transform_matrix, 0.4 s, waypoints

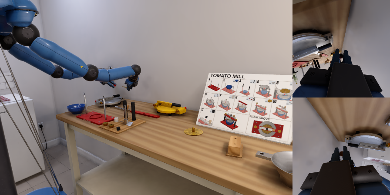R 750 -152 132, 29 69 -66, -94 6 -35, 15. L 763 65 133, 35 -73 -59, 83 -5 56, 15. Base. Camera -242 -1344 403, 68 70 -22, 71 -71 -5
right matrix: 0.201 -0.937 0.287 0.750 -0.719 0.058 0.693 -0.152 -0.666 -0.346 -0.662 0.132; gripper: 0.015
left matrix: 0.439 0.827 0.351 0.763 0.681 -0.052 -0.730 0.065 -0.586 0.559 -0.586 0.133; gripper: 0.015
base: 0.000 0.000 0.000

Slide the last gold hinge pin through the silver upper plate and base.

right matrix: 0.201 -0.937 0.286 0.750 -0.718 0.057 0.693 -0.152 -0.666 -0.345 -0.662 0.076; gripper: 0.000
left matrix: 0.440 0.827 0.351 0.762 0.681 -0.052 -0.730 0.065 -0.585 0.560 -0.586 0.076; gripper: 0.000
